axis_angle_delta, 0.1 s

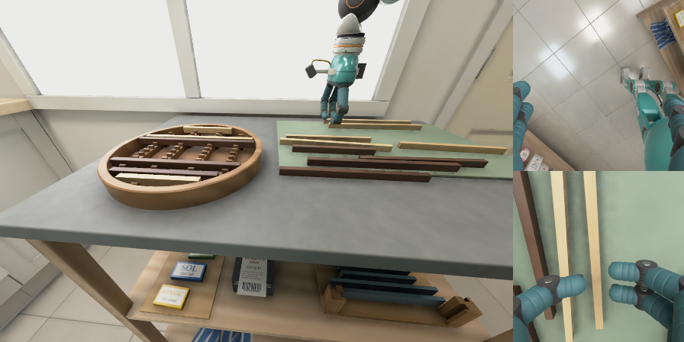R 345 -526 62, 0 0 -100, 63 -77 0, 19, tips 0 -20 130, 12 17 131, -12 17 131. L 320 403 312, 0 -1 -100, 0 -100 1, 126, tips 0 75 145, 12 -74 147, -12 -74 147. Base. Head -46 33. Camera 170 -64 196, 59 -61 -54, -72 -70 0

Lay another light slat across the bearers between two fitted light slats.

right position: 0.0 0.0 0.0; rotation: 0.70 0.71 0.11 0.2; gripper: 1.7; thumb: 0.0 0.1 0.0; index: 0.0 -0.1 0.0; middle: 0.0 -0.1 0.0
left position: 0.0 0.0 0.0
base: 0.0 0.0 0.0
head: 0.1 0.0
